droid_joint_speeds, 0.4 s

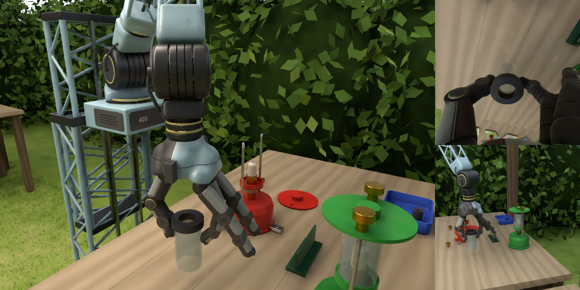R joints 15 35 -22 113 22 35 -68, 566 -321 113, 0 1 -100, 96 29 1, 44, tips 0 -36 176, 30 113 166, 0 32 178, -30 115 165. Torso joints 569. Camera 876 -686 426, -53 79 -31, 83 56 0

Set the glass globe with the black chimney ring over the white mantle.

[-0.33, -0.38, -0.21, 0.05, -0.20, 0.33, 0.29, 0.80, 0.000, 0.000, 0.000, 0.000, -0.012, 0.009, 0.000, 0.000, 0.000, 0.000, -0.024, 0.015, -0.001]
